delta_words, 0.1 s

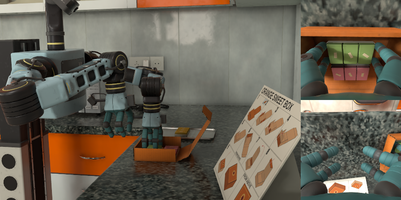R -95 301 1162, 7 100 -2, 23 0 97, 40, tips 19 -28 113, 19 28 113, -19 28 112, -19 -28 112. L 0 401 1369, 0 100 0, 18 0 98, 93, tips 19 54 131, 19 -55 131, -19 -55 132, -19 54 132. Base. Camera 1283, 0 16 99, 100 2 0

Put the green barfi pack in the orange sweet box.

R right 0 open 1t500500500i500501500m500501500r500500500 L right 1 down 1 tipaway 0 close 2t500501500i500499500m500499500r500501500
